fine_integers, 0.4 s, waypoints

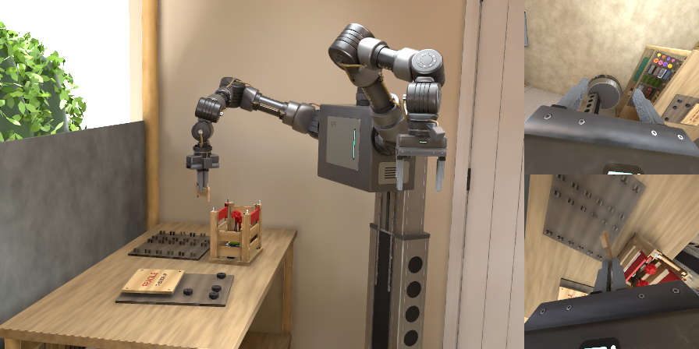R 536 -295 237, 0 0 -100, -99 -15 0, 5. L 280 610 383, -1 0 -100, 89 -46 -1, 80. Base. Camera 1182 1769 618, -39 -91 -15, -92 39 2
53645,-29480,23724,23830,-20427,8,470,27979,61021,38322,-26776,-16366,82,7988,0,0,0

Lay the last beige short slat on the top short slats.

50953,-17585,25137,28171,-13776,-19,0,27985,61055,38281,-26783,-16397,94,7988,0,1,0
